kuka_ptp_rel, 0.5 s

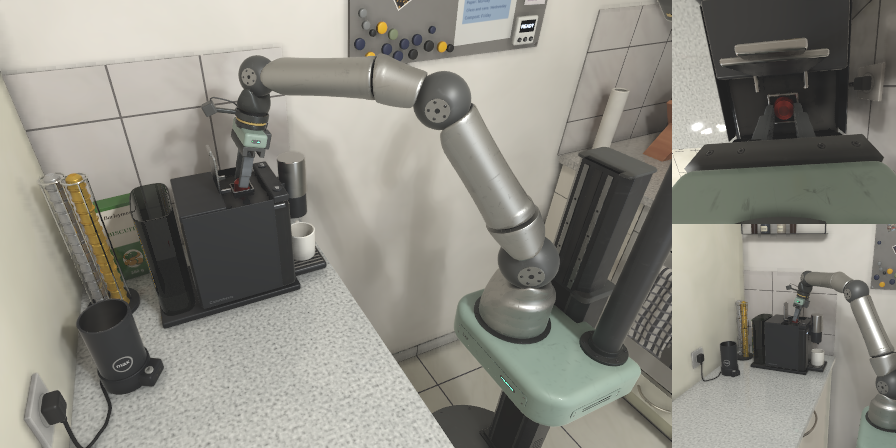R joints 36 28 -7 66 15 75 -45, 535 -374 1183, 28 0 -96, 1 -100 0, 27. Torso joints 514. Camera 675 500 1629, -32 -77 -55, -92 39 -1

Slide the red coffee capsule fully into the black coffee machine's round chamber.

PTP_REL {A1 -0.03, A2 0.08, A3 0.00, A4 0.20, A5 -0.04, A6 -0.06, A7 0.01}
GRIP(41.9)
